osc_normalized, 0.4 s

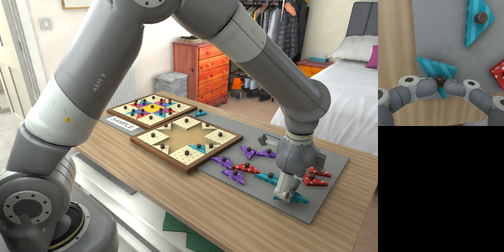R 565 -295 54, 16 -1 -99, 99 -4 16, 8, tips 0 -18 158, 30 117 162, 0 14 160, -30 117 163. Base. Camera -46 -461 533, 67 59 -44, 66 -75 -1

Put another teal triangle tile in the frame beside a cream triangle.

[0.107, 0.507, 0.125, -0.010, 0.004, 0.587, 1.00, 0.000, 0.000, 0.000, 0.000, 0.014, -0.010, 0.000, 0.000, 0.000, 0.000, -0.006, 0.004, 0.000, 0.000, 0.000]
